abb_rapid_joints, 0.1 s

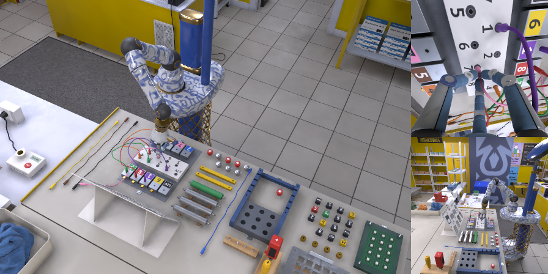R joints 15 48 57 112 -63 53 111, 474 186 912, 14 -7 -99, 82 -55 15, 7, tips 0 -12 147, 10 6 147, -10 6 147. Torso joints 572. Base. Camera 1516 963 2382, -62 -31 -72, -49 87 4
MoveAbsJ [15.0,47.8,57.1,111.7,-63.5,53.0,110.7], vmax, fine, tool0;
g_MoveTo 7.4;
Set_thumb [0.0,-11.7,146.7];
Set_index [10.2,5.9,146.7];
Set_middle [-9.9,6.0,147.0];
Set_torso [572.3];
Set_base [0.0,0.0,0.0];

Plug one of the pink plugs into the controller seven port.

MoveAbsJ [17.3,51.2,58.8,108.0,-58.4,55.3,103.4], vmax, fine, tool0;
g_MoveTo 7.6;
Set_thumb [0.0,-11.0,146.3];
Set_index [10.1,5.9,146.2];
Set_middle [-9.7,5.9,146.9];
Set_base [-0.1,-0.2,0.0];
